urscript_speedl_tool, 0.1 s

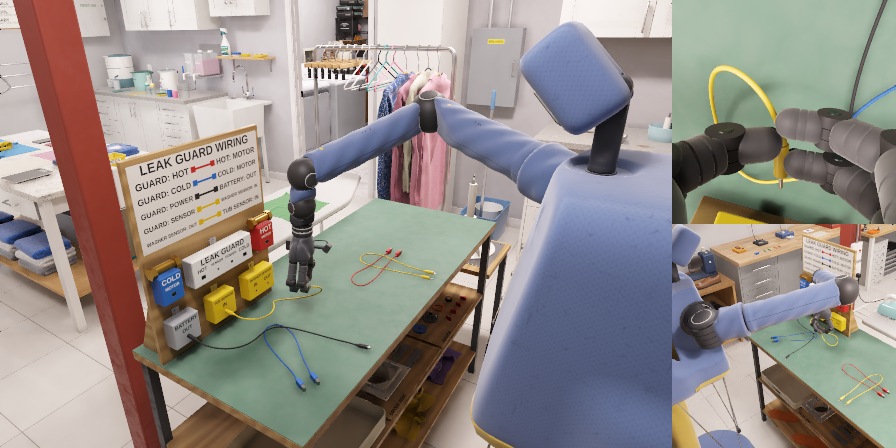R -116 744 1217, -4 100 0, -27 -1 -96, 0, tips 0 -13 159, 15 4 160, -15 11 161. Base. Camera 843, -1 40 91, 100 2 0

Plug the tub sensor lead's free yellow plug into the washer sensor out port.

speedl(in_tool([-0.092, 0.005, 0.028, 0.06, -0.02, 0.94]), a=5)
rq_move(255)
set_thumb([0.000, 0.000, 0.000])
set_index([0.000, 0.000, 0.000])
set_middle([0.000, 0.000, 0.000])
set_base([0.000, 0.000, 0.00])
